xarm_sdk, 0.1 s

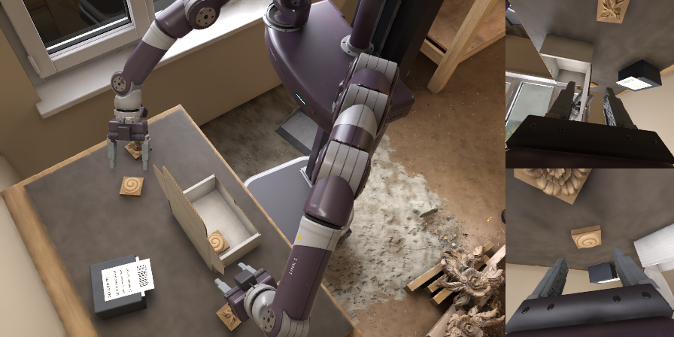R 611 -40 93, 31 57 -76, -88 48 1, 80. L 503 407 206, 12 -68 -72, 99 17 0, 50. Base. Camera 627 662 1115, -27 -45 -85, -90 44 4
right.set_servo_cartesian([610.6, -40.0, 92.6, 179.3, 40.6, -119.2])
right.set_gripper_position(726)
left.set_servo_cartesian([503.5, 407.0, 206.4, 179.8, 43.9, 99.7])
left.set_gripper_position(452)
base.move(0.0, 0.0, 0.0)

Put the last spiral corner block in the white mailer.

right.set_servo_cartesian([617.9, -29.1, 73.1, 179.3, 40.5, -119.4])
left.set_servo_cartesian([503.5, 407.2, 206.2, 179.8, 44.0, 99.8])
base.move(-0.1, 0.0, 0.0)
